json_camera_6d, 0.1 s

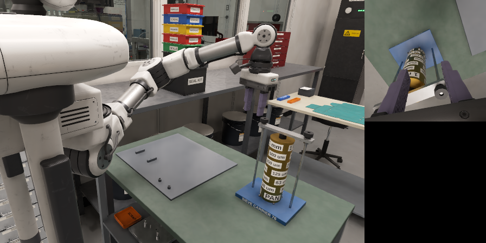R 229 -39 784, -3 93 38, -50 -34 80, 45. Base. Camera 1440, 4 -93 -37
{"arm": {"position": [0.229, -0.039, 0.784], "rotation": [-0.865, 0.164, -0.475, -0.502, -0.340, 0.795], "gripper": 0.045}, "base": [0.000, 0.000, 0.000]}

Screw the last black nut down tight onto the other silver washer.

{"arm": {"position": [0.204, -0.033, 0.763], "rotation": [-0.864, 0.157, -0.478, -0.502, -0.338, 0.796], "gripper": 0.045}, "base": [0.000, 0.000, 0.000]}
